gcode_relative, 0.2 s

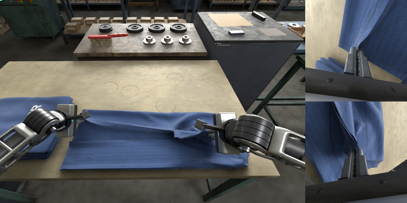R 368 -208 894, 47 0 -88, 88 -1 47, 3. L 460 302 842, 59 -1 -81, -81 1 -59, 3. Base. Head 0 49. Camera 118 0 1346, 66 0 -75, 0 -100 0

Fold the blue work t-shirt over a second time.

T1 G91 G1 X12.8 Y0.9 Z15.2 A0.0 B0.0 C0.0 S0.0
T2 G91 G1 X1.3 Y0.0 Z1.8 A0.0 B0.0 C0.0 S0.0
